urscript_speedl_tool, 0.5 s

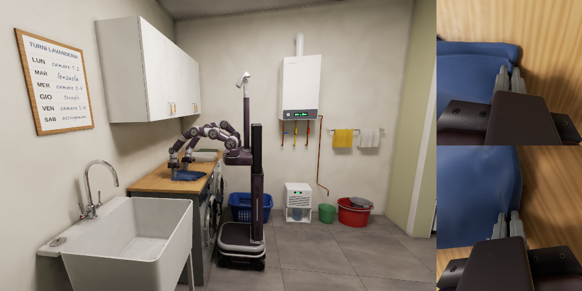R -341 579 1781, -19 81 -55, -88 12 46, 9. L -408 584 1626, -1 98 -19, -94 6 34, 7. Base. Camera 1484, -1 19 98, 100 3 0

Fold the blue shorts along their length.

speedl(in_tool([0.027, -0.026, -0.043, -0.09, 0.01, -0.19]), a=5) # right
rq_move(244) # right
speedl(in_tool([0.010, -0.024, -0.051, -0.13, 0.00, 0.00]), a=5) # left
rq_move(242) # left
set_base([0.000, 0.000, 0.000])
